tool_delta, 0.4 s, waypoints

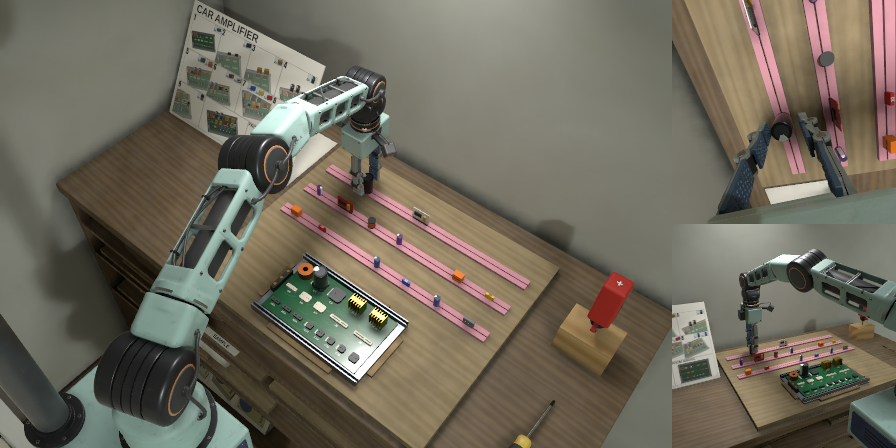R 66 1106 1056, 5 100 6, -64 8 -77, 46. Base. Camera 1170, 0 77 64, 100 0 0

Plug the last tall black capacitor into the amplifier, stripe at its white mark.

R500500500500500500470 B500500500
